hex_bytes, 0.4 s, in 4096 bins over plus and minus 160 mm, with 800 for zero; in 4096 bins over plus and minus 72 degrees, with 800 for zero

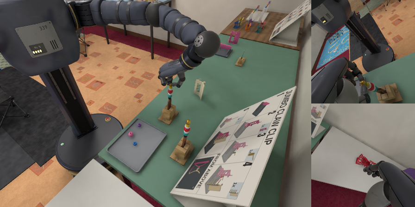R -458 199 176, 0 100 0, 63 0 -77, 96, tips 15 -12 123, 21 106 124, 4 106 125, -13 107 122, -28 104 102. L 51 403 501, 0 100 0, 92 0 -39, 3, tips 18 -34 106, 18 -58 108, 7 -45 63, -10 -43 56, -22 -41 51. Base. Camera 584, -1 70 71, 100 1 0

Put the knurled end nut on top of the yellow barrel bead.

8008008008008008000008008008008008008008008008008008008008008008008048008058017FE804F7A7FF83D81F7F57C381D800800800800800800800800800800800800
